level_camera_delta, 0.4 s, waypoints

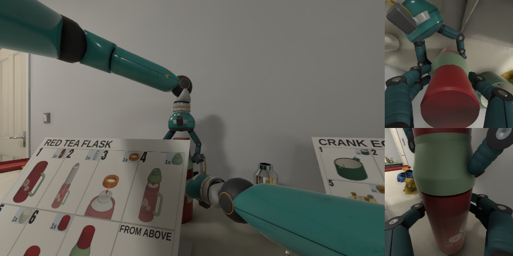R -33 175 431, -50 20 84, 86 -1 52, 70, tips 0 -46 145, 12 41 146, -12 41 146. L -35 97 431, 0 100 -1, -100 0 4, 68, tips 0 44 145, 12 -40 147, -12 -40 147. Base. Head 41 0. Camera 292, 0 0 100, 100 0 0

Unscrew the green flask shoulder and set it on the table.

R501502500500500500485t500529495i500475495m500474495 L499502501500498500508t500504500i500496500m500496500 B500500500 E500500
